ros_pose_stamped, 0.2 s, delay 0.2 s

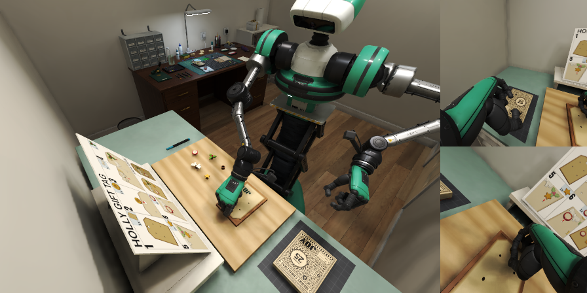R 642 55 887, 8 0 -100, 100 5 8, 0, tips 17 40 104, 20 50 105, 6 44 65, -10 41 58, -21 40 52. L 487 303 1022, 50 -42 -76, -79 -57 -21, 14, tips 17 -26 106, 17 -68 108, 7 -43 74, -10 -40 66, -21 -39 60. Base. Camera 953 273 1543, -56 -48 -67, -65 76 0
right_pose: {position: {x: 0.6422, y: 0.0547, z: 0.8872}, orientation: {x: 0.687, y: 0.725, z: 0.028, w: 0.028}}
right_gripper: {position: 0.0000}
right_thumb: {thumb_x: 0.0168, thumb_y: 0.0400, thumb_z: 0.1040}
right_index: {index_x: 0.0204, index_y: 0.0501, index_z: 0.1053}
right_middle: {middle_x: 0.0063, middle_y: 0.0436, middle_z: 0.0646}
right_ring: {ring_x: -0.0099, ring_y: 0.0407, ring_z: 0.0579}
right_little: {little_x: -0.0213, little_y: 0.0403, little_z: 0.0524}
left_pose: {position: {x: 0.4870, y: 0.3028, z: 1.0217}, orientation: {x: 0.818, y: -0.457, z: 0.344, w: 0.065}}
left_gripper: {position: 0.0141}
left_thumb: {thumb_x: 0.0170, thumb_y: -0.0263, thumb_z: 0.1061}
left_index: {index_x: 0.0174, index_y: -0.0675, index_z: 0.1082}
left_middle: {middle_x: 0.0065, middle_y: -0.0433, middle_z: 0.0740}
left_ring: {ring_x: -0.0096, ring_y: -0.0399, ring_z: 0.0658}
left_little: {little_x: -0.0214, little_y: -0.0387, little_z: 0.0595}
base: {forward: 0.0000, left: 0.0000, turn_left: 0.000}

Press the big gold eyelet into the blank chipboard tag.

right_pose: {position: {x: 0.6407, y: 0.0474, z: 0.9062}, orientation: {x: 0.688, y: 0.725, z: 0.021, w: 0.027}}
right_gripper: {position: 0.0128}
right_thumb: {thumb_x: 0.0169, thumb_y: 0.0251, thumb_z: 0.1063}
right_index: {index_x: 0.0184, index_y: 0.0693, index_z: 0.1076}
right_middle: {middle_x: 0.0063, middle_y: 0.0435, middle_z: 0.0733}
right_ring: {ring_x: -0.0098, ring_y: 0.0399, ring_z: 0.0637}
right_little: {little_x: -0.0214, little_y: 0.0406, little_z: 0.0572}
left_pose: {position: {x: 0.4900, y: 0.3035, z: 1.0204}, orientation: {x: 0.818, y: -0.456, z: 0.343, w: 0.066}}
left_gripper: {position: 0.0144}
left_thumb: {thumb_x: 0.0167, thumb_y: -0.0255, thumb_z: 0.1067}
left_middle: {middle_x: 0.0065, middle_y: -0.0433, middle_z: 0.0741}
left_ring: {ring_x: -0.0097, ring_y: -0.0398, ring_z: 0.0657}
left_little: {little_x: -0.0214, little_y: -0.0385, little_z: 0.0596}
base: {forward: 0.0000, left: 0.0001, turn_left: 0.000}
